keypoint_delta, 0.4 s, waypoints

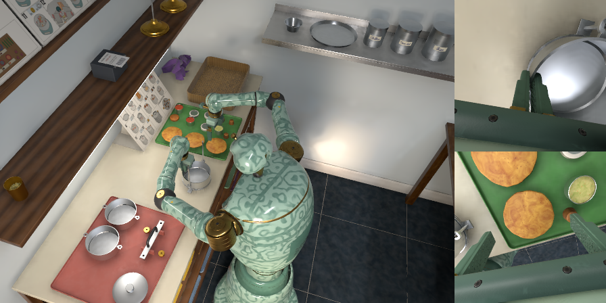R -15 1438 1399, -1 100 1, 39 -1 92, 110. L -162 1507 1195, 4 99 12, 93 1 -37, 5. Base. Camera 1556, 3 75 66, 100 -4 0

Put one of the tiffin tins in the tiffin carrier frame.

R500500500 L501501500513500494485499505 B500500500
